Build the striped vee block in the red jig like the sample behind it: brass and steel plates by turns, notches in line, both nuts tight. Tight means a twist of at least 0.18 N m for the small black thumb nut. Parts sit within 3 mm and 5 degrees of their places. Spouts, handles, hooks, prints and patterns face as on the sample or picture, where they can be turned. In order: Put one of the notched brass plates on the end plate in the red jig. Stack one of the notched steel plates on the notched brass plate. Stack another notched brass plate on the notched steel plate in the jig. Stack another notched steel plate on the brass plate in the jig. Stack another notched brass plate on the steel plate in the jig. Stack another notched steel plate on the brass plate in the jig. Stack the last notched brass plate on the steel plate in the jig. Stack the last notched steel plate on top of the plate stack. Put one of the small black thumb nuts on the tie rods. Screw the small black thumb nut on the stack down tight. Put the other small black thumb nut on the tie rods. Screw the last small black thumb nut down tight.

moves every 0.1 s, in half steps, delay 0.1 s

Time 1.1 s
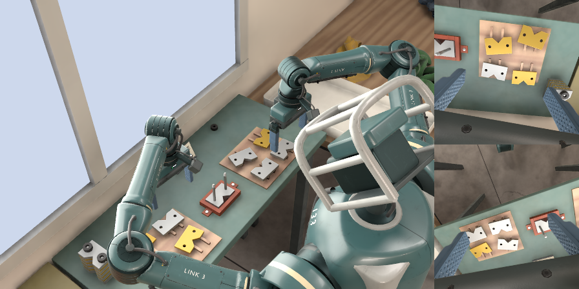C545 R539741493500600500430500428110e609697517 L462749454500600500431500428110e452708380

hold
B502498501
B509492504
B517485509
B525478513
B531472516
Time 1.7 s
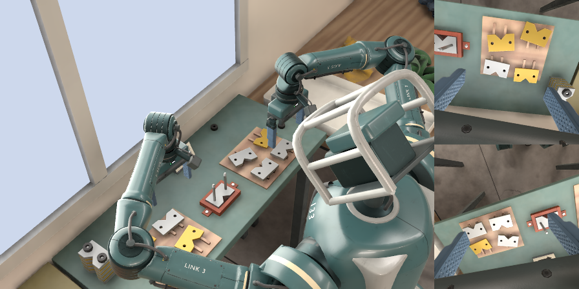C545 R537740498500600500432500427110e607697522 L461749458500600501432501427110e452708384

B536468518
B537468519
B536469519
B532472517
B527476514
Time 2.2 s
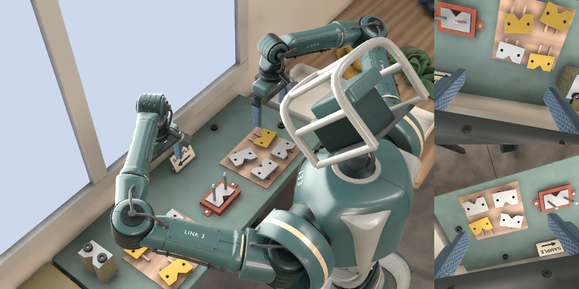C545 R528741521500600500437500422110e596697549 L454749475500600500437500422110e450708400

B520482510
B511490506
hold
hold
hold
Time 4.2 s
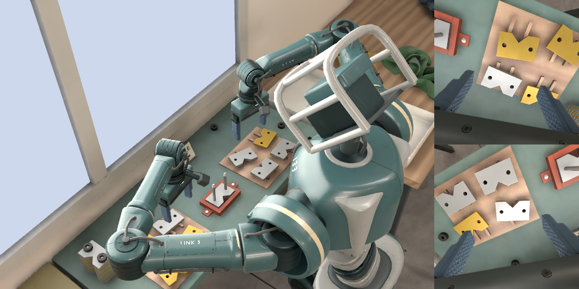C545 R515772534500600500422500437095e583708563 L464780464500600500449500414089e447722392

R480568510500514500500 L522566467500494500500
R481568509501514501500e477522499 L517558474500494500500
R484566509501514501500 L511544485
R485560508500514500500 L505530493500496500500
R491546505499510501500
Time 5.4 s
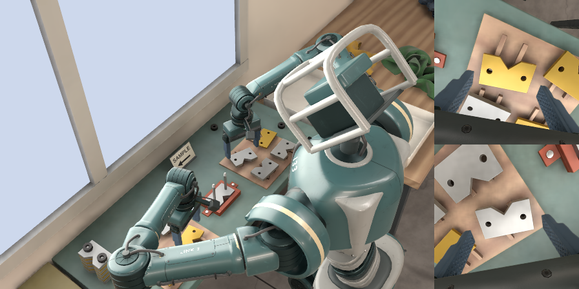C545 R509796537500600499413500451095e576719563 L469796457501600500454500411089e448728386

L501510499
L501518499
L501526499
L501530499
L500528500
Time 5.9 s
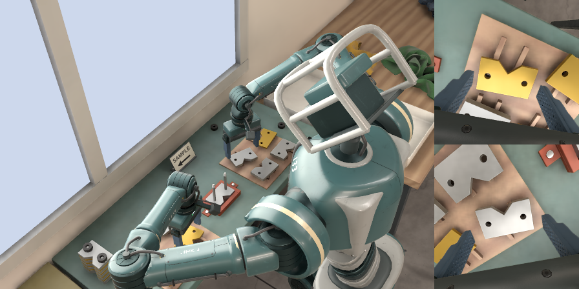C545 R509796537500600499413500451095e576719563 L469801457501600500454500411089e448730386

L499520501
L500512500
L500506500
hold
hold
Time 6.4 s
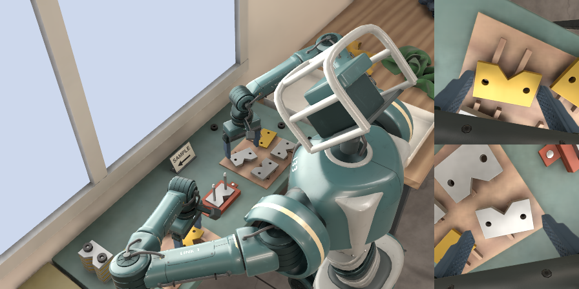C545 R509796537500600499413500451095e576719563 L469805457501600500454500411089e448732387

L501500501500500500460
L501500501500500500460
L500500500500500500460
L500500500500500500490
L500498500500500500490
L504484507500502500490
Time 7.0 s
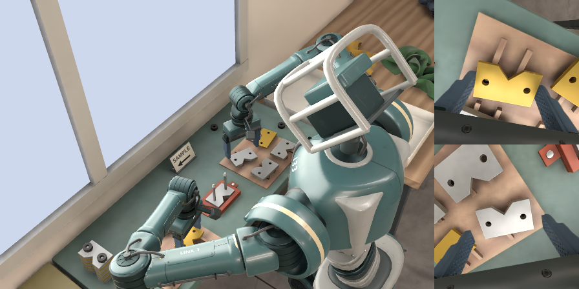C545 R509796537500600499413500451095e576719563 L469805457501600500454500411082e448732387

L507466520
L515438538500504500500
L518418551500506500500
L521412559500508500500
L522420564500508500500
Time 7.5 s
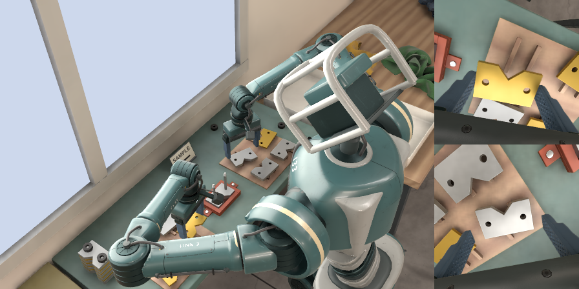C545 R509796537500600499413500451095e576719563 L472793464501600500451500413082e447728394

L525444564500508500500
L523470562500506500500
L522488564500506500500e510490569
L522496564500508500500e512494564
L525500564501508499500e515500562
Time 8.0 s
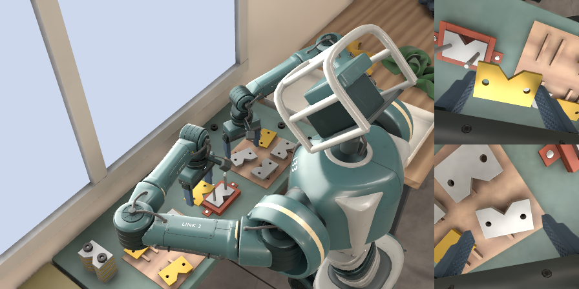C545 R509796537500600499413500451095e576719563 L478781481501600499446500416082e448722412

L523502562501506499500e519502563
L522502561501506501500
L521502556501506501500
L515502543500506500500
L508502527
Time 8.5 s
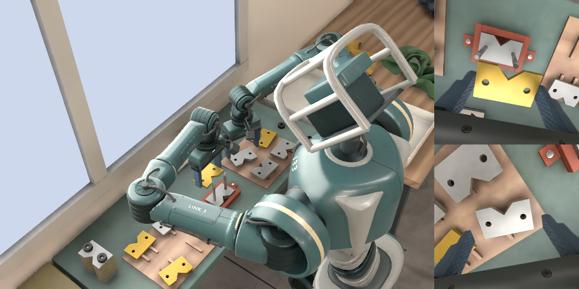C545 R509796537500600499413500451095e576719563 L484781498500600500441500420082e454722429

L505500512
hold
hold
hold
R501504499 L503500497503500500500
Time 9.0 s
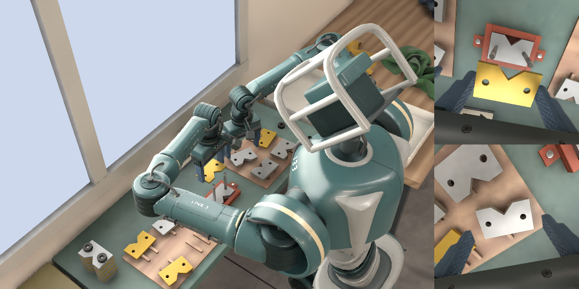C545 R509796537500600499413500451095e576719563 L485782501501600500439500420082e455723432

R501510499 L506500495
R501518499 L512502489504500502500
R501526499 L516502485507500502500
R501530499 L521504484508500500500
R501528499501500499500 L521502484508500500500
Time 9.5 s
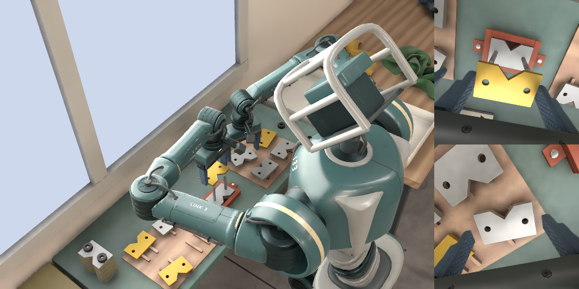C545 R510800536500600499413500451095e575720563 L488782499500600504439503421082e454723430

R500520500 L515504487
R500514500 L509504492503500500500
L504508499
L501510499
L500514497
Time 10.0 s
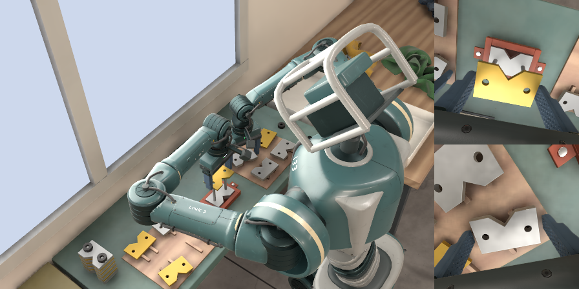C545 R510805536501600500413501451095e574723563 L491784497500600508439506421082e453724428

L500514497
L501514499
L500514500
L500510500
L500506500
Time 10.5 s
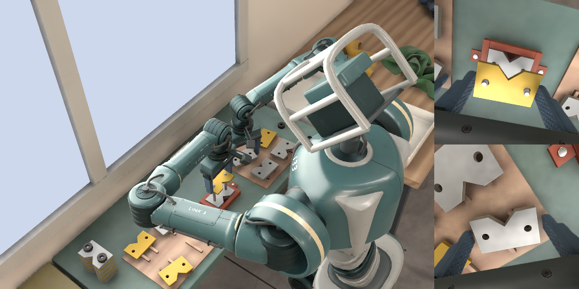C545 R510804536501600500413501451095e574723563 L491788496500600508439506421082e453726427

hold
hold
hold
L500506500496500501500
L500516500492500500500
L500532500490500498500
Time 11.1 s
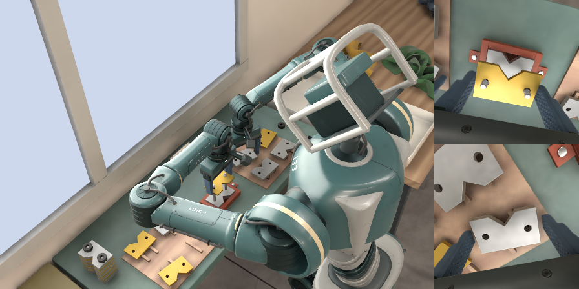C545 R510804536501600500413501451095e574723563 L491790496499600506439504421082e453727428

L500542503492500500500
L500546503494500500500
L500544500
L500534500
L500522500
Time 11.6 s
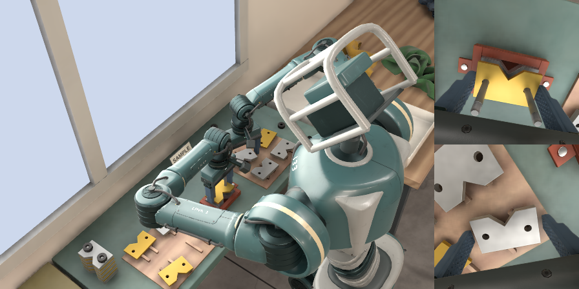C545 R510804536501600500413501451095e574723563 L491801496500600500439500421082e455732431

L500510500
hold
hold
R500500500500500500460 L500500500500500500513
R500500500500500500460
R500500500500500500460
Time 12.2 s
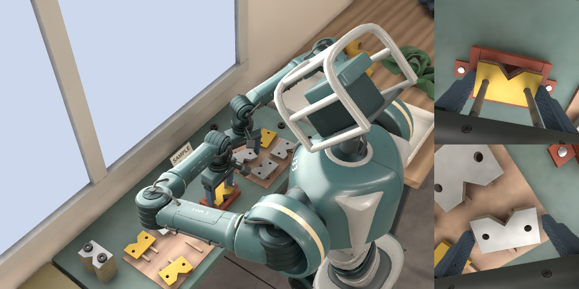C545 R510804536501600500413501451091e574723563 L491803496500600500439500421082e456734431

R500500500500500500460
R500500500500500500490
R500500500500500500490
R500500500500500500490
hold
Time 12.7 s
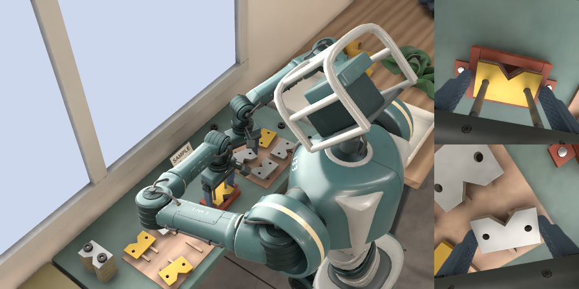C545 R510804536501600500413501451082e574723563 L491803496500600500439500421095e456734431

R500492500 L500492500
R500478500 L500478500
R499450499 L500454500
R497426497 L501428499
R495410491500496500500 L500418497
R488412481500492500500 L499420499
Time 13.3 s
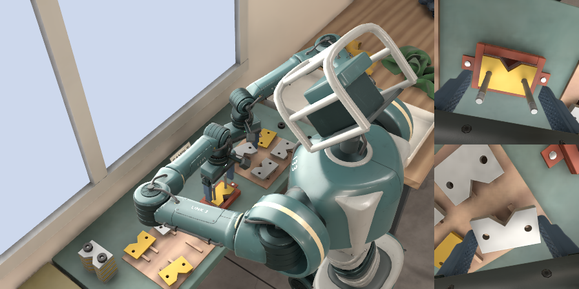C545 R510795536501600500413501451082e576719563 L491794496500600500439500421095e455729431

R480432472500488500500 L489440491
R474460465500486500500e467476487 L473468479500498500500
R471482459500488500500e458482484 L451488463
R470494457500488500500 L432498448
R471498459500486500500 L420500438e476490417
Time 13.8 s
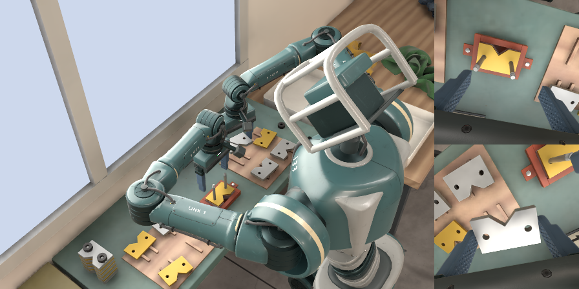C545 R504781528501600500418501443082e570712561 L485780492500600500440500420095e452723425

R471498459500486500500 L416502436e479496411
R471498459500486500500 L416506436500498500500e486504416
R471498459499488501500 L414516434e492508419
R471498459499488501500 L414526434e496508420
R471498459501486501500 L416532436
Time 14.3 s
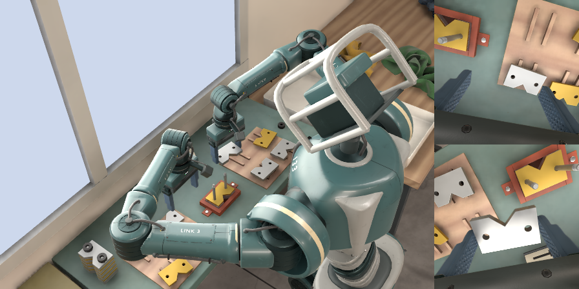C545 R496781517501600500426501433082e559711556 L463782475500600501441501419095e447723401

R471498459501486501500 L416536436499498499500
R471498459500486500500 L414538434
R471498462500488500500 L421536439
R474500462500488500500 L433536450
R479500468500490500500 L452530465500498503500
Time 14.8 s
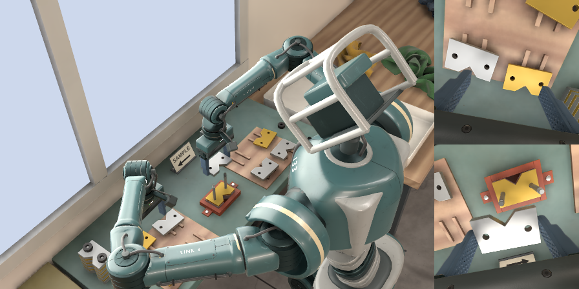C545 R489781507501600500435501424082e548712549 L440791458501600500441501419095e448726384

R486500478500492500500 L474520480
R492498488 L491510492
R496496496 L499504499500500500500
hold
R500498500
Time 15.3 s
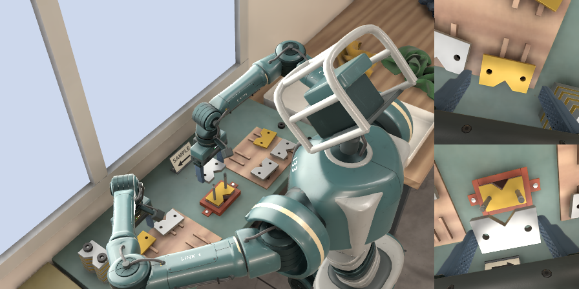C545 R485781501501600500439501421082e543713546 L434796453500600500442500419095e449728380

hold
R504500499 L501502501
R509500495500500503500 L501506501
R516500488498500504500 L500514500
R525502480498500507500 L500522500
R525504480500500506500 L500528500
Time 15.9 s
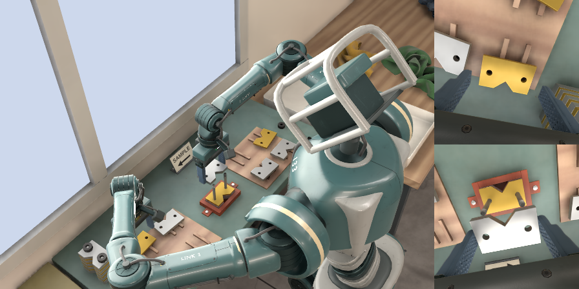C545 R487781500499600500439499421082e544713546 L434798453500600500442500419095e449729381

R521504487500500506500 L500532500
R512506492 L500528500
R504510496 L500518500
R503512497 L500508500
R503512500
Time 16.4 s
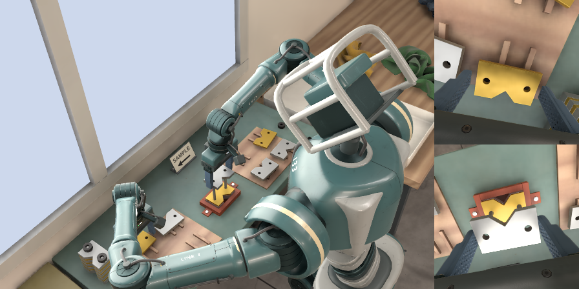C545 R491783497495600500439497421082e546713548 L434805453500600500442500419095e449732382

R503512500
R501514501
R501512501
R501508501
hold
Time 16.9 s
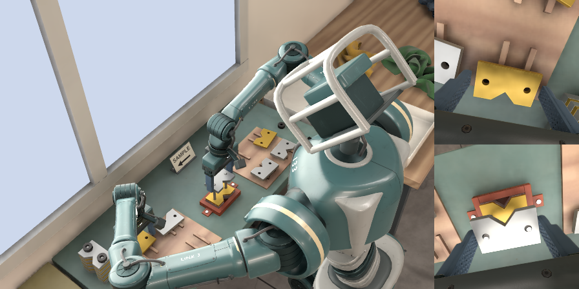C545 R491787497495600499439497421082e546715548 L434805453500600500442500419095e449732382

R500500500
hold
hold
hold
R500508500500500497500
R500522500500500494500
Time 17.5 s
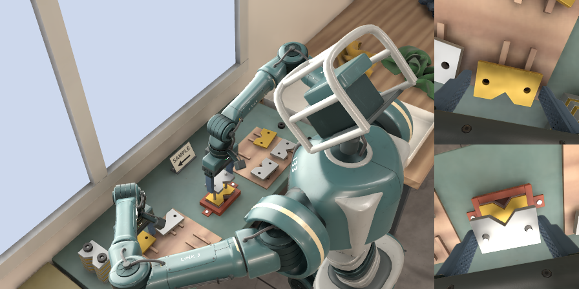C545 R491788497495600500439497421082e546716548 L434805453500600500442500419095e449732382

R499542499502500493500
R499554499502500493500e484522488
R500546500
R500532500500500500513 L500500500500500500460
R500516500500500500500 L500500500500500500460
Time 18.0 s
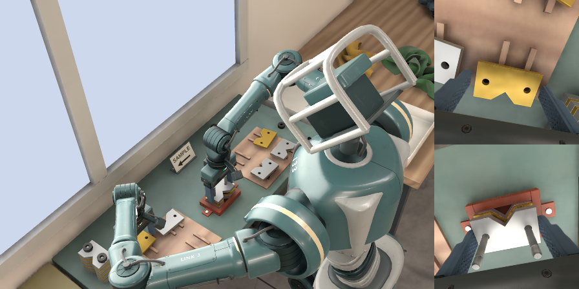C545 R491800497500600500439501421082e543721546 L434805453500600500442500419095e449732382

L500500500500500500460
L500500500500500500460
L500502500500500500490
L500500500500500500490
R500498500 L501498499500500500490
R500484500 L503486500500496500500
R500466500 L507466505500490500500e499480499
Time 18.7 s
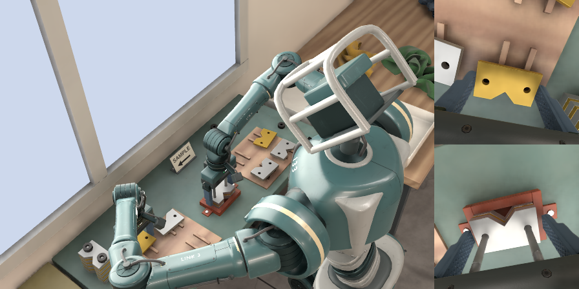C545 R491801497501600500439501421095e542722546 L434805453500600500442500419082e449732381

R500440500 L522438515500470500500
R501422499 L537416523500448500500
R504424502 L553410533500428500500
R509440508500498500500 L562418536500414500500
R526466523 L566444540500408500500
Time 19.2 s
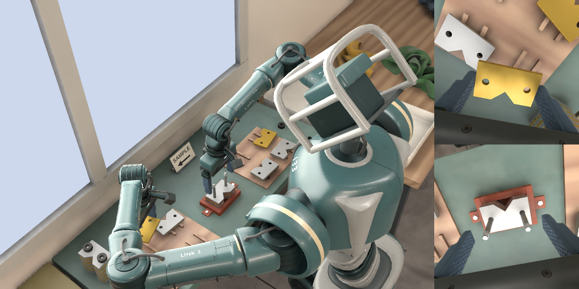C545 R491785497500600500439500421095e544714547 L441789457500600500475500403082e448725383

R543486539 L566470540500406500500
R558498556 L566488540499406499500e495492548
R569500565500498500500 L566496540500406500500e496494549
R575502569 L566500540500406500500e497498551
R575506569 L566500540500406500500e501496555
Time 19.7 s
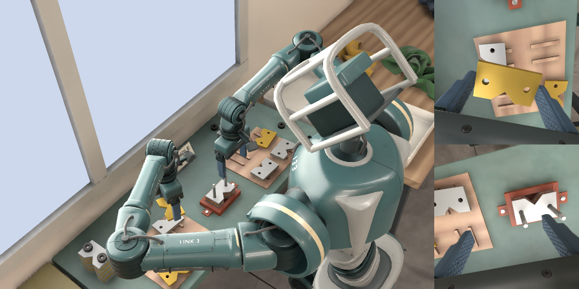C545 R504780508500600500440500420095e559711556 L459780468500600500556500417082e447722394

R574512568 L566500540500406500500
R576520569 L566500540500406500500
R575528569499498499500 L566498540501406501500
R575532569e604514511 L566498540501406501500
R575534569 L566500540500406500500
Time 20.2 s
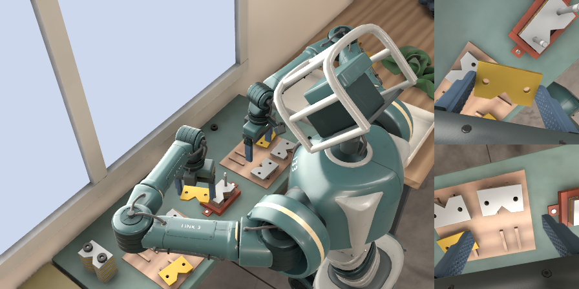C545 R524785526500600500441500419095e587715565 L476781479500600500599500489082e448722410

R573534566 L566500540500406500500
R565534557501498499500 L564502539500410500500
R553532547 L559504536500416500500
R532524530 L542502526501436499500
R513514515 L526500517501458499500
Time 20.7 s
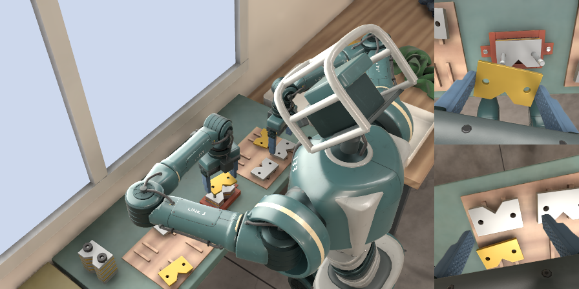C545 R542794542500600499442500418095e611720564 L494781489501600499575500566082e453723427

R503506503 L512500508500480500500
R500502500
hold
L500498500500500500500
R500500500 L499498501
